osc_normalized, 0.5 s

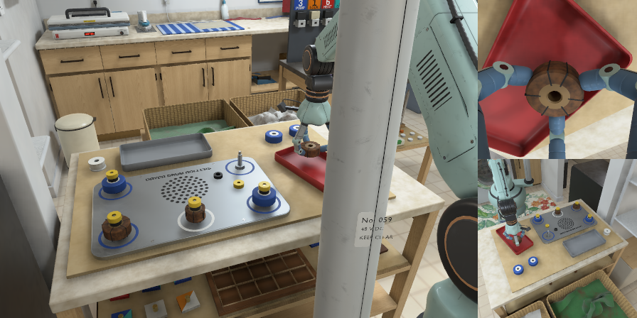R 546 85 55, 0 0 -100, 62 -79 0, 49, tips 0 -35 139, 27 15 133, -28 15 134. Base. Camera -303 317 524, 86 -3 -50, -4 -100 0

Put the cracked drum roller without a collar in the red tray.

[0.017, 0.005, -0.109, 0.000, 0.000, 0.000, 0.51, 0.000, 0.000, 0.000, 0.000, 0.000, 0.000, 0.000, 0.000, 0.000, 0.000, 0.000, 0.000]
